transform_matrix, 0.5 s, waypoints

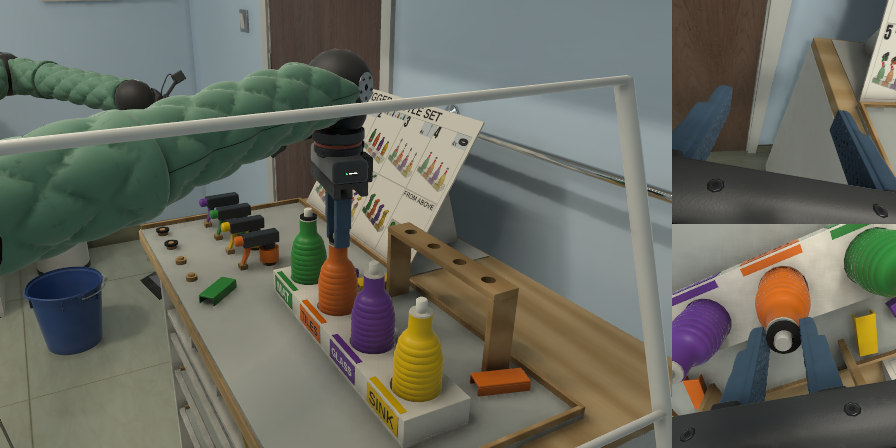R 849 -192 162, 0 0 -100, -18 98 0, 25. L 650 503 151, 91 11 -41, 12 -99 0, 78. Base. Camera 751 -969 498, 11 92 -38, 99 -12 0
right matrix: -0.983 -0.184 -0.001 0.849 -0.184 0.983 0.004 -0.192 0.001 0.004 -1.000 0.162; gripper: 0.025
left matrix: 0.403 0.119 0.907 0.650 0.049 -0.993 0.109 0.503 0.914 0.001 -0.406 0.151; gripper: 0.078
base: 0.000 0.000 0.000

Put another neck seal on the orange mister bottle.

right matrix: -0.983 -0.184 -0.001 0.848 -0.184 0.983 0.004 -0.193 0.001 0.004 -1.000 0.163; gripper: 0.042
left matrix: 0.404 0.119 0.907 0.649 0.050 -0.993 0.109 0.503 0.913 0.001 -0.407 0.152
